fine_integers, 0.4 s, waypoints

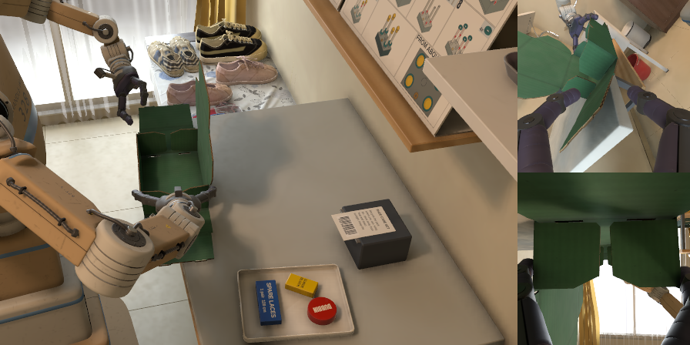R 371 -126 905, 17 89 -43, -97 21 6, 126, tips 0 -82 142, 0 88 138. L 359 220 897, 1 -98 -19, -55 15 -82, 53, tips 0 35 146, 0 -35 147. Base. Camera 137 -1188 1873, 29 71 -65, 93 -36 2
37091,-12597,90462,-13084,16911,8944,12610,0,-8198,14159,0,8793,13776,35896,22004,89675,6290,-20856,17305,5319,0,3511,14626,0,-3468,14661,0,0,0

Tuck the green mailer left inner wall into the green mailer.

37043,-12736,90432,-13104,16898,8929,12594,0,-8096,14265,0,8595,13930,35887,22016,89676,6199,-20897,17268,5327,0,3567,14605,0,-3389,14650,-1,-37,-5
